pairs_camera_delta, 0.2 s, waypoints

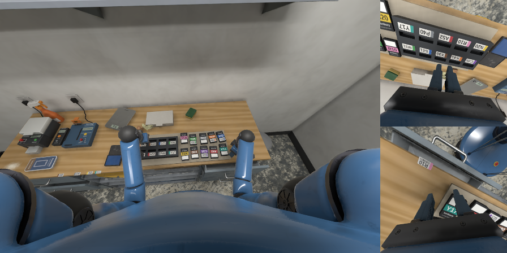R 293 174 851, -1 54 84, -73 57 -37, 47. L -270 92 755, -4 27 96, -99 12 -7, 13. Base. Camera 869, 0 -54 -84

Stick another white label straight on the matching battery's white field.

R: position x=+40 y=+8 z=-5 rotation rx=+0.0 ry=+11.4 rz=+16.8 | L: position x=+0 y=+0 z=+1 | base forward=+0 left=+1 turn_left=+0.0
